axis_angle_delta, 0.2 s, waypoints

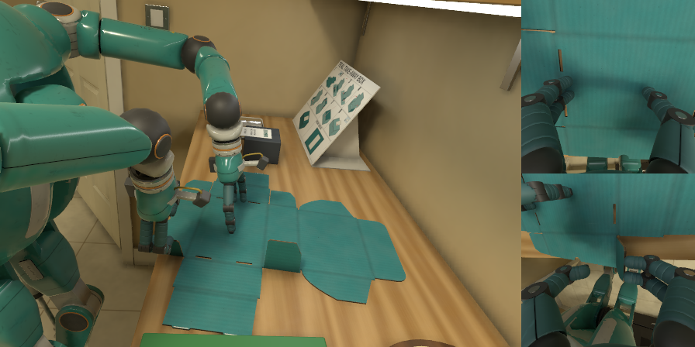R 377 -124 70, 2 40 -92, -3 -92 -40, 42, tips 0 -32 129, 12 27 129, -12 27 129. L 488 34 20, 18 1 -98, -4 -100 -2, 100, tips 0 59 146, 12 -58 146, -12 -58 147. Base. Camera 516 -632 466, 2 89 -46, 99 3 11

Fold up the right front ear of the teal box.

right position: 0.2 1.6 0.4; rotation: 0.94 0.19 0.28 0.4; gripper: 4.2; thumb: 0.0 0.0 0.0; index: 0.0 0.0 0.2; middle: 0.0 0.1 0.2
left position: 0.0 0.0 -1.2; rotation: -0.99 0.11 -0.05 1.1; gripper: 8.4; thumb: 0.0 -0.4 0.1; index: 0.0 0.0 0.0; middle: 0.0 1.7 0.2
base: 0.0 0.0 0.0
